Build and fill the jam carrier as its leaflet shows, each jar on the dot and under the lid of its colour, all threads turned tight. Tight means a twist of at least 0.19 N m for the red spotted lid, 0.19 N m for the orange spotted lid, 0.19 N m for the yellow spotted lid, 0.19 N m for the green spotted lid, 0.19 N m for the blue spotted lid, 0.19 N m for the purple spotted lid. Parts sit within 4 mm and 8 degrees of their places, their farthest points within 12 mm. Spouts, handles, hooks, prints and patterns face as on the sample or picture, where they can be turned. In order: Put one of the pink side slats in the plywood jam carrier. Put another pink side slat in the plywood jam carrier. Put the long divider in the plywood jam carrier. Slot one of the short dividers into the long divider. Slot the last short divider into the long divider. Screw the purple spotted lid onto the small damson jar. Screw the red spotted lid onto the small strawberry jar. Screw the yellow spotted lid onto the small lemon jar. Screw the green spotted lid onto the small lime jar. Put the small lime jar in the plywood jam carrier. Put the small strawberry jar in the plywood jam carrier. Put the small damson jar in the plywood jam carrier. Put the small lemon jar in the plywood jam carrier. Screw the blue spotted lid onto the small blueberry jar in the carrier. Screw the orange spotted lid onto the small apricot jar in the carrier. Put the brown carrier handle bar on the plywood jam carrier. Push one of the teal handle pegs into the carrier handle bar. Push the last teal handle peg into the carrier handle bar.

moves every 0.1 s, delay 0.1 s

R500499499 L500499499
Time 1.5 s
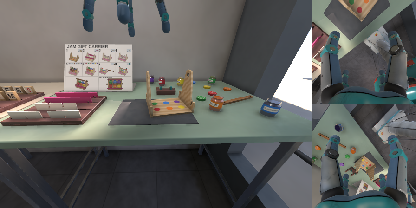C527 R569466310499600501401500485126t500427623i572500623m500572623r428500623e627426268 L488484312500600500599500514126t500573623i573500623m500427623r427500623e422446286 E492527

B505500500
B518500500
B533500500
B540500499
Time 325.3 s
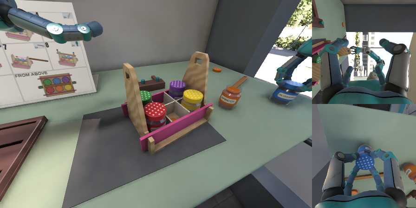C538 R600530321501600503406500535035t500477622i526500621m500525621r478500621e632428276 L474487303583500556461429559091t500553623i552500623m500448623r447500623e401528221 E476538

hold
R501508498499502500500
hold
hold
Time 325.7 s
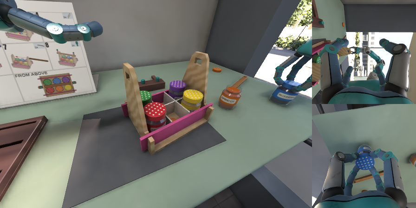C538 R600530321501600503413499550035t500477622i526500621m500525621r478500621e632428277 L474487303583500556461429559091t500553623i552500623m500448623r447500623e401528221 E476538

R501501498e503503498
R499493499
R490481500501496500500
R478469499501491500500
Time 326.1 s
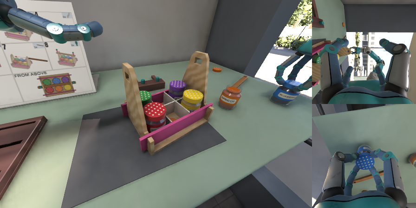C538 R599529320500600502413499550035t500477622i527500622m500525621r478500621e632428275 L474487303583500556461429559091t500553623i552500623m500448623r447500623e401528221 E476538

R464464499500483500500i456500466r540500467
R453464500500474500500
R447466500500465501500
R445467500500458501500
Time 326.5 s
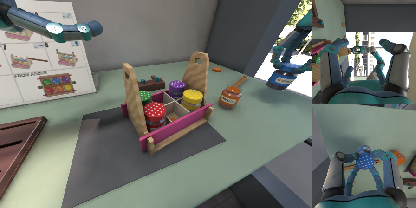C538 R585515320500600503404499527035t500477622i527500622m500525621r478500621e632428275 L474487303583500556461429559091t500553623i552500623m500448623r447500623e401528221 E476538

R444469499500454501500
R443471499500453501500e482566564
R443472499500453500500e462556568
R442472498500453500500
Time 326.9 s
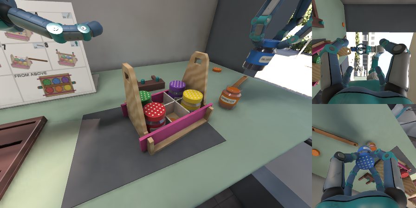C538 R560502319497600502408499461035t500477622i527500622m500525621r478500621e630451296 L474487303583500556461429559091t500553623i552500623m500448623r447500623e401528221 E476538

R441472497500452500500e440513553 Le500501499
R442473496500452500500e441484539
R442473496500453501500e444469528
R442473495500453501500e444468521
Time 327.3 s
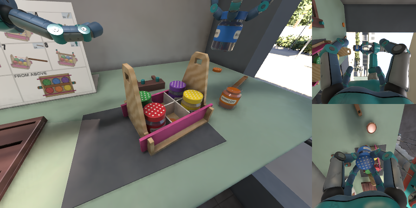C538 R535490319497600500457499410035t500477622i527500622m500525621r478500621e606457319 L474487303583500556461429559091t500553623i552500623m500448623r447500623e401528221 E476538

R442474495500454501500e441473516
R441475494500457501500e440477511
R441477492500465501500e442475504
R441478489500472501500e440478499
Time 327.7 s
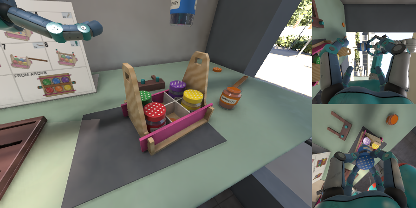C538 R510479317498600498524498403035t500477622i527500622m500525621r478500621e580445327 L474487303583500556461429559091t500553623i552500623m500448623r447500623e401528221 E476538

R444482484501482501500
R448488479501490501500
R457494478
R467497479500499501500 Lt500495500i496500500m500505500r504500500
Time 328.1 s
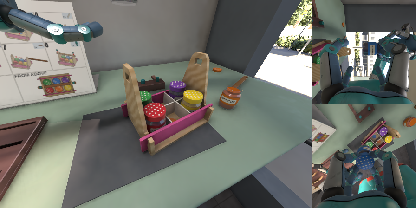C538 R485472310498600497552498414035t500477622i527500622m500525621r478500621e554438325 L474487303583500556461429559091t500553623i552500623m500448623r447500623e401528221 E476538

R478498484 Lt500488500i488500500m500512500r512500500
R487498489500500500500 Li488500500m500512500r512500500
R495498495 Lt500492500i488500500m500512500r512500500
Lt500492500i488500500m500512500r512500500
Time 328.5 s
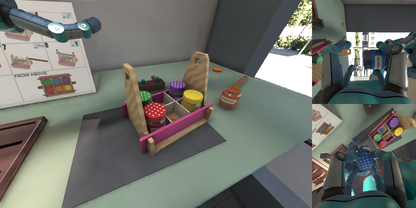C538 R474472303498600497553499415035t500477622i527500622m500525621r478500621e543436322 L474487303583500556461429559072t500543623i544500623m500457623r456500623e401528221 E476538

Lt500489500i488500500m500511500r512500500
Lt500490500i495500500m500505500r499500500
Lt500501500i495500500m500504500
Lt500487496i482500494m500518494r523500493
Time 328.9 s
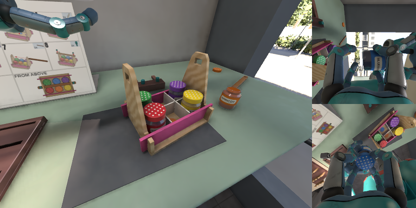C538 R474472303498600497553499415035t500477622i527500622m500525621r478500621e542437322 L474487303583500556461429559053t500535624i531500623m500469623r461500624e401528221 E476538

R500498499 Lt500474489i465500481m500535481r543500480
Lt500464480i459500469m500541469r551500467
Li473500480m500526480r549500468
R501498499500501500500 Lt500468483i480500486m500519487r547500471
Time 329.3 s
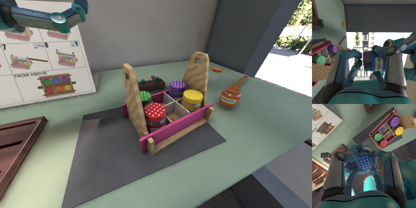C538 R473472303498600497553499415035t500477622i527500622m500525621r478500621e542436321 L474487304583500556461429559030t500532622i512500616m500489615r464500623e401528221 E476538

R501498499500508500500 Lt500470485i483500489m500516490r545500475
R501499500500516500500 Lt500471486i484501490m499515491r544500476
R501499500501526500500 Li485501490m499514491r543500477
R501498500501533500500 Lt500472487i486501491m499513492r542501478
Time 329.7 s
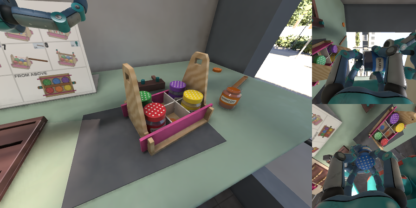C538 R473472303497600497542498409035t500477622i527500622m500525621r478500621e543436321 L474487304583500556461429559030t500532622i511500616m500489616r464500623e401528221 E476538

R501498500500534500500 Lt500473488i487501492m498512493r541501479
R501498500500532500500 Li488501493m498511494r540501480
R500498500500530500500 Lt500474488i488502493m498511494r540501480
R500498499501527500500 Li489502493m497510494r539501481
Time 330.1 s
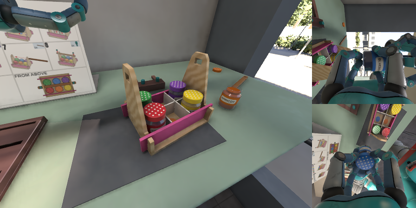C538 R473472303497600499490498401035t500477622i527500622m500525621r478500621e544432320 L474487304583501556461429559031t500533622i512500617m500489616r464500623e401528221 E476538

R501498499501521500500 Lt500475489i489502493m497510495r539502482
R501498499500514500500 Li489502494m497510495r539502482
R501498500500508500500 Li490502494m497509495r539502481
Li490503494m496509495r538502482
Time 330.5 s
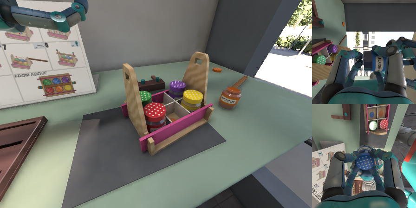C538 R473472303497600499465498406035t500477622i526500622m500525621r478500621e544431320 L474487303584501555462429559031t500533623i512500617m500488616r465500622e401528221 E476538

Lt500475489i491503494m496508495r537502483
Li491503494m496508496r536502483
Lt500481493i493502496m498506497r529502489
R501498500501499501500 Lt500493498i498501499m499502499r511501498
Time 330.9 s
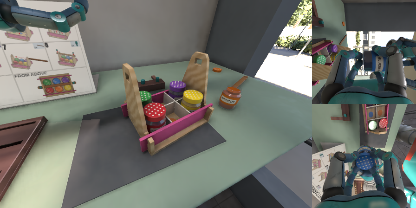C538 R473472303497600499463498407035t500477622i526500622m500525621r478500621e544431320 L474487303584501555462429559031t500533623i512500617m500488616r465500622e401528222 E476538

R501498500501497501500 Lt500501500i501500500m500499500r499500500
R501498500500497500500i456500465m501458469r540500468 Lt500502499i502500500m500498500r498500500
R501498499500497500500 Lt500502500i503500501m500496501r498500500
R500499499500497500500 Lt500502500i504500501m500495501r497500500
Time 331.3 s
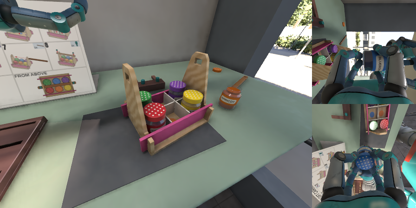C538 R473472303497600499467498406035t500477622i527500622m500525621r478500621e544431320 L474487304583501555462429559036t500537623i513500617m500488616r462500622e401528221 E476538

R500499499500497500500 Lt500511500i524500504m500476505r488500500
R501499499500498500500 Lt500522499i534500505m500467506r478500500
R501498499501498500500 Lt500517499i531500504m500470504r483500500
Lt500505500i519500502m500481502r494500500e482488501
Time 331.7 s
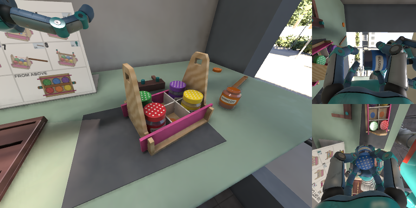C538 R473472303497600499471498404035t500477622i527500622m500525621r478500621e544431320 L474487303583500556461429559067t500549623i532500621m500468621r451500623e401528221 E476538

R500498499500499500500 Lt500497500i509500500m500490500r503500500e465474503
L500499499i504500500m500495500e461465504
Lt500498500e466463505
Li502500500e469461506
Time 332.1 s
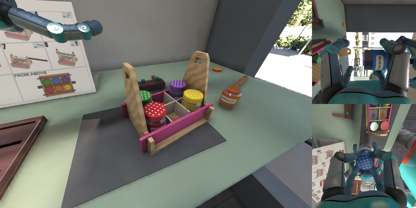C538 R474472303497600500472499404035t500477622i527500622m500525621r478500621e544431320 L474487304583500556461429559091t500553623i551500623m500449623r446500623e390519222 E476538

Le473460507
Le478461508
Le482462508
Le487468507
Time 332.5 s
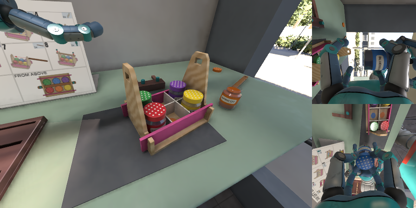C538 R473472303497600500472499404035t500477622i527500622m500525621r478500621e544431320 L474487304583500556460429559091t500553623i552500623m500448623r447500623e378502225 E476538

Le492476505
hold
Le497488503
hold
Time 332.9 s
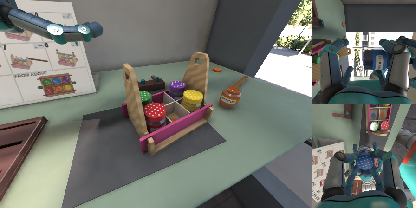C538 R473472303497600500472499404035t500477622i527500622m500525621r478500621e544431320 L474487304583500556461429558091t500553623i552500623m500448623r447500623e374492227 E476538

hold
Le498495501
hold
Rt500531479i456500464m501458469r540500469
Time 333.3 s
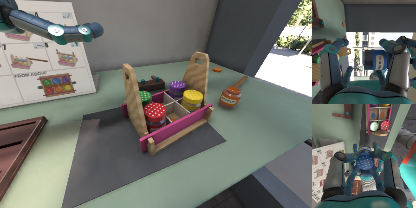C538 R473472303497600500472499404035t500477622i527500622m500525621r478500621e544431320 L474487304583500556460429558091t500553623i552500623m500448623r447500623e373488228 E476538

Rm501458469
Rm501458469 Le498495501
Rm501458469
Rm501458469
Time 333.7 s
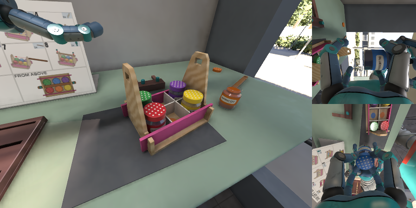C538 R473472303497600500472499404035t500477622i527500622m500525621r478500621e544431320 L474487304583500556461429558091t500553623i552500623m500448623r447500623e373487228 E476538

Rm501458469
Rm501458469
R503498500m501458469 L498498498
R508498503m501458469 L493499495
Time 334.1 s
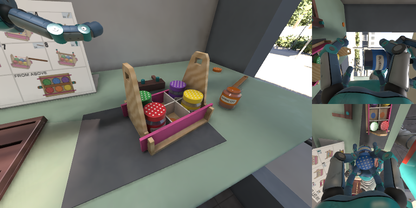C538 R473472303497600500472499404035t500477622i527500622m500525621r478500621e544431320 L474487304583500556461429559091t500553623i552500623m500448623r447500623e373486229 E476538

R516498508m501458469 L484499491
R525499513500498500500m501458469 L474499488e487492474
R534499510500490500500m501458469 L463499483e484491462
R541500498500478500500t500531480m502458469 L451499477e482489448
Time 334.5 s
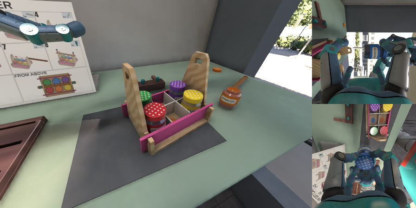C538 R480472307497600500473499404035t500477622i527500622m500525621r478500621e551432322 L467487301583500556460429558091t500553623i552500623m500448623r447500623e369484222 E476538

R540504486500465499500m502458469 L446499475
R536511482500455499500m502458469 L444499474
R528522487500450500500i456500463m502458469 L443499474
R519535498501448500500m502458469 L443499475
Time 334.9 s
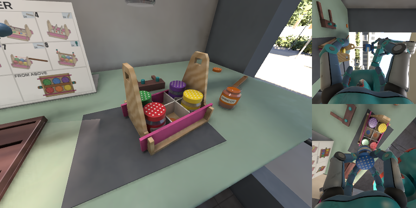C538 R497475304498600499522499402035t500477622i527500622m500525621r478500621e565437326 L444487290583500556461429558091t500552623i552500623m500448623r447500623e363478199 E476538

R512545506501448500500m502458469 L444499475e501475462
R507550508500448500500m502458469 L444499475500501499500
R503547507500454501500m502458469 L449498477
R501539503501465501500m502458469 L457499480
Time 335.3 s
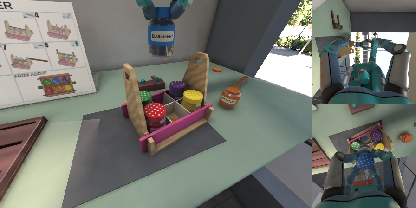C538 R503494305499600499584500446035t500477622i527500622m500525621r478500621e571452329 L419487279583500556461429558091t500552623i552500623m500448623r447500623e363468180 E476538

R501528501501479500500m502458469 L468499485
R501518500500490500500m502458469 L479499489
R500510499m502458469 L488498494500500500500
Rm502458469
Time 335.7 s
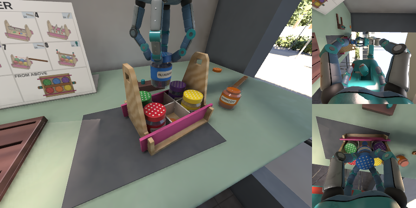C538 R503508307499600499598501479035t500477622i527500622m500525621r478500621e572462330 L404487273583500556460429559091t500552623i552500623m500448623r447500623e364462175 E476538

Rm502458469 L500499499
Rm502458469 L501499499
Rm502458469
Rm502458469
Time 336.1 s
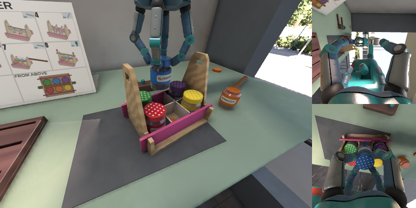C538 R503509306499600499598501479035t500477622i527500622m500525621r478500621e572462330 L403487272583500556460429559091t500552623i552500623m500448623r447500623e364462174 E476538

Rm502458469
Rm502458469
Rm502458469
R501499499m502458469
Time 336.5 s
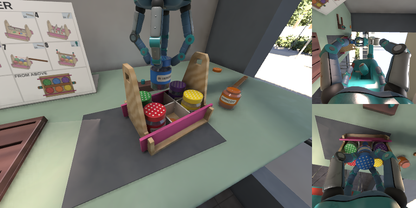C538 R503509306499600499598501479035t500477622i527500622m500525621r478500621e572462330 L403487272583500556460429559091t500552623i552500623m500448623r447500623e364462174 E476538

R501500499501500500500m502458469
R502502499501501500500m502458469
R502505498501501500500m502458469
R502509498502501499500m502458469
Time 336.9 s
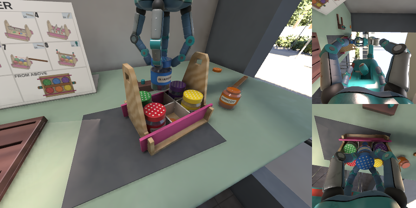C538 R503510306499600500598501479035t500477622i527500622m500525621r478500621e572463330 L403487272583500556460429559091t500552623i552500623m500448623r447500623e364462174 E476538

R501513499m502458469
R500516499m502458469
R500518499m502458469
R501518499m502458469r540499470
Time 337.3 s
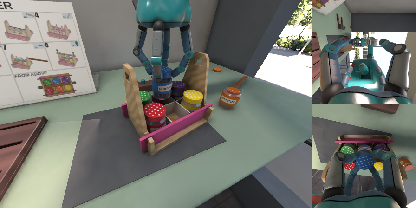C538 R504516306500600501598500478035t500477622i527500622m500525621r478500621e572466330 L403487272583500556460429559091t500552623i552500623m500448623r447500623e364462174 E476538

R501517499m502458469r540499470
R501515499m502458469
R500512500m502458469r540499469
R500508499m502458469r540499469
